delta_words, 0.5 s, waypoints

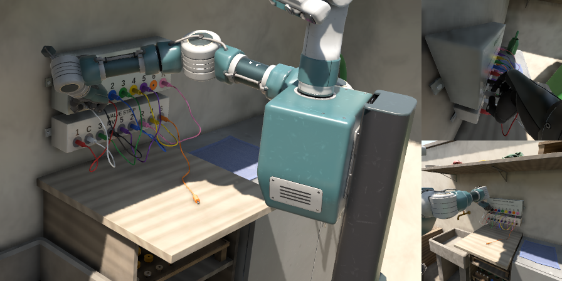R -279 653 1728, -25 87 43, 69 -15 70, 1, tips 16 36 105, 18 58 107, 7 45 62, -10 44 55, -22 42 50. Base. Camera 864, 3 38 92, 100 -9 0

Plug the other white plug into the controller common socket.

R left 9 away 8 tipaway 0 close 1t506520488i504481487m500500500r500500500l501500500 B500500500
